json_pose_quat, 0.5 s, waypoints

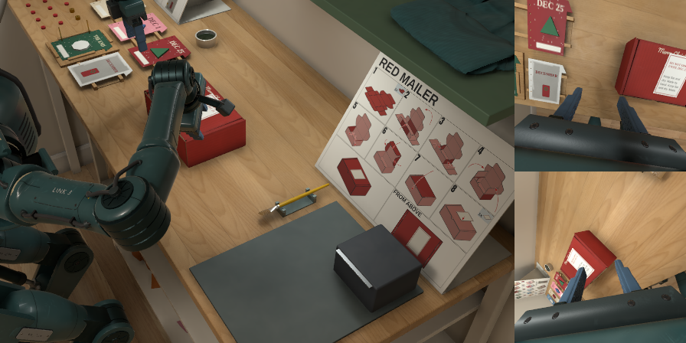R 446 -182 183, 38 35 -85, -55 -66 -52, 52. L 468 180 186, 9 0 -100, -4 -100 0, 64. Base. Camera 16 -1075 965, 39 61 -68, 84 -54 0
{"right": {"position": [0.446, -0.182, 0.183], "rotation": [0.241, -0.903, 0.335, -0.121], "gripper": 0.052}, "left": {"position": [0.468, 0.180, 0.186], "rotation": [0.000, 0.999, -0.020, 0.045], "gripper": 0.064}, "base": [0.000, 0.000, 0.000]}

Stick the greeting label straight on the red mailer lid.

{"right": {"position": [0.449, -0.191, 0.187], "rotation": [0.231, -0.908, 0.327, -0.124], "gripper": 0.090}, "left": {"position": [0.469, 0.191, 0.189], "rotation": [-0.003, 0.999, -0.019, 0.046], "gripper": 0.090}}
